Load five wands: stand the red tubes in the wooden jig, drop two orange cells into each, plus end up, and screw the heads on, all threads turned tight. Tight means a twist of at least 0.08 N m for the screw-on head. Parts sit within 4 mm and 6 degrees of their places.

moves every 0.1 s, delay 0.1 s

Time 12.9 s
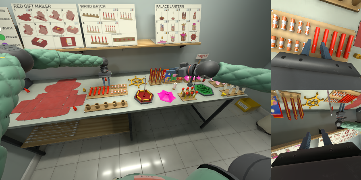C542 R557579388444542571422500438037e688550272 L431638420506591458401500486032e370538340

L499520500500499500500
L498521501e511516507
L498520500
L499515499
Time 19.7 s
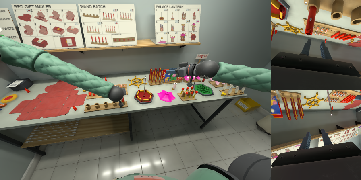C542 R556579389444542571422500438037e687550274 L463620384488567574401498485032e365519334

L457514532463499494500e454536475
L455515533462499493500e461561483
L454514533462500493500e478560494
L455513531462500493500e500542508
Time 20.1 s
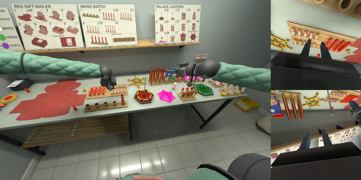C542 R557578389444542571422500438037e688550274 L445627399494596529401499484032e346530322

L457511530462500494500e516529519
L460508528464501494500e527526527
L464508525468501494500e532526529
L473513522477500496500e534525529
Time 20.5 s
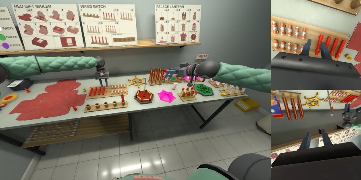C542 R557579389444542571422500438037e688550273 L427632412503597475401500486032e349544326

L481519517486500498500
L491520511494500500500
L495518507
L499510503
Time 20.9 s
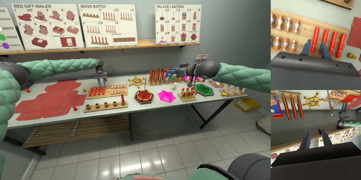C542 R557579388444542571422500438037e688550272 L421640419506590457401500485032e359553334

hold
hold
L499499499
hold
hold
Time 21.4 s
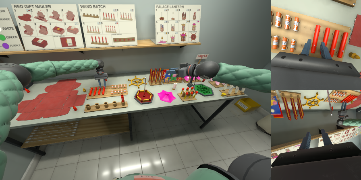C542 R557579388444542571422500438037e688550272 L421642420506591458401499485032e360555335

L500499499
hold
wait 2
L500507499
L500515499
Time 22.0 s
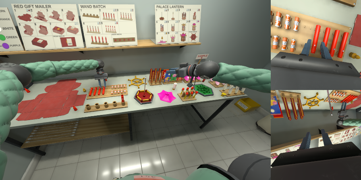C542 R557579388444542571422500438037e688550272 L421642420506591458401499485032e360555335

L500519499
L499517499501500499500e509510506
L499510499e507507504
L499502499500500500468
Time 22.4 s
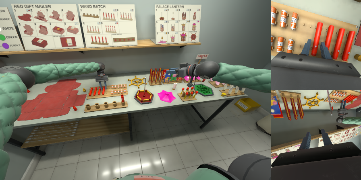C542 R557579388444542571422500438037e688550272 L421649420506591458401500485032e361558336

L499499498500500500500
hold
hold
hold
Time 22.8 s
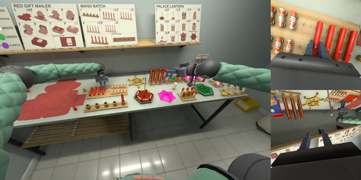C542 R557578388444542571422500438037e688550272 L421650419506591458401500485019e361558336

hold
L500497499
L500490499
L500480499
L501469497503500500500
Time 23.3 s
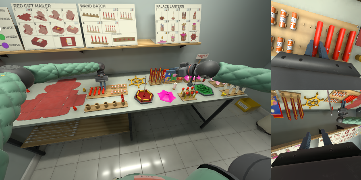C542 R557579388444542571422500438037e688550272 L421647419506591458401500485019e361557335

L504464492506500501500e492480494
L511470483515500503500e480475484
L518479475524500504500e472476477
L524484467531500504500e468477471
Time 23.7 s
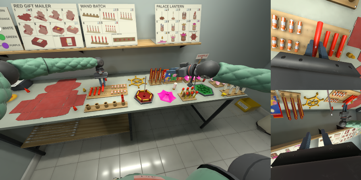C542 R557579388444542571422500438037e688550272 L424636415503596474401499485019e354548330

L527484463535500505500
L528485461536500505500
L529483463536500505500e486482483
L527483465534501505500e495486492
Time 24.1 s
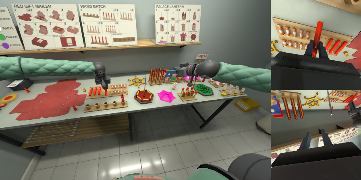C542 R557578389444542571422500438037e688550273 L436629400496597524401499485018e341538318

L527483465533501505500e499497499
L526482465533500505500e505509507
L526481464534500505500e511517515
L527480462535500506500e519522524
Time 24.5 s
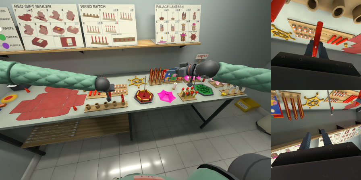C542 R557579389444542571422500438037e688550273 L448622385490573568401500486018e339535316

L522485469528500504500e522520525
L515493479520500503500e522517522
L507504488511499502500e516516516
L501512496505499501500e508516509
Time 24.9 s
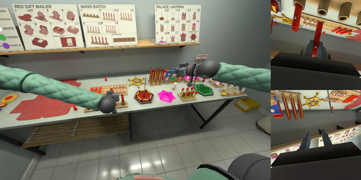C542 R557579389444542571422500438037e688550273 L456617373488544589401500487018e346542324

L499510499e505510505
L498504499
hold
L499499499
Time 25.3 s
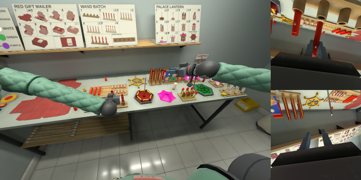C542 R557579389444542571422500438037e688550273 L456621373487542590401500486018e349547326

hold
L500503500499500500500
L500508499
L499511499
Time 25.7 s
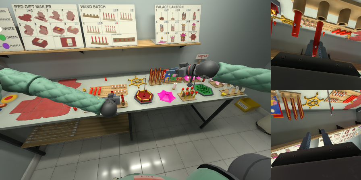C542 R557579389444542571422500438037e688550273 L456622373487543590401500486018e348547327

L499513499500500501500
L499517499e507509506
L500521498e506513506
L500518499e504512505
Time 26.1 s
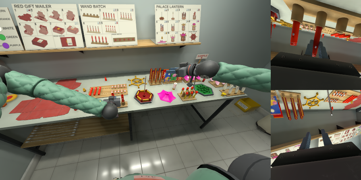C542 R557578389444542571422500438037e688550273 L456628373487542590401499486018e350550328

L499513499
L499506499
hold
hold
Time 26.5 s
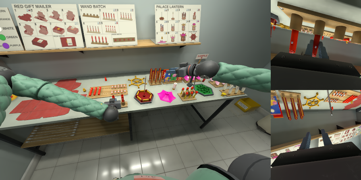C542 R557579389444542571422500438037e688550273 L456634373487542590401499486018e351555329

hold
L500500499500500500513
hold
hold
hold
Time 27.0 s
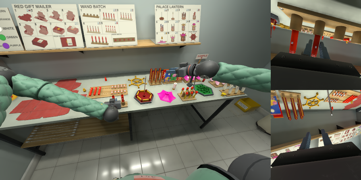C542 R557579389444542571422500438037e688550273 L456634373486542590401499486032e351555329

L499494499
L499484498
L499473499499500499500e496483496
L497462501497500499500e492472492
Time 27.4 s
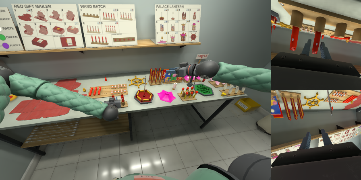C542 R557579389444542571422500438037e688550273 L456630373487543589401499486031e350554328

L491463507493500499500e486469485
L483477515485500498500e478470477
L474495524476500496500e472483470
L466508531468499495500e467509467
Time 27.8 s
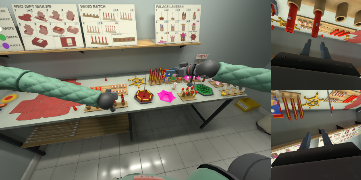C542 R557579389444542571422500438037e688550273 L451619378488557581401499486031e344541322

L462515534464499494500e470530471
L461516533463500493500e484533483
Re499500505 L462514533463500493500e496518497
L462513532462500493500
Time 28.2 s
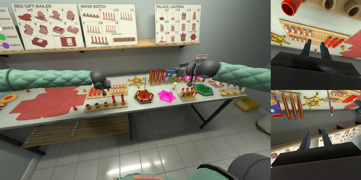C542 R557578389444542571422500438037e688549274 L436625393493591542401499485031e332548310

L462511533461500494500
L462512531462500494500
L464508530464500494500
L468510527469500494500
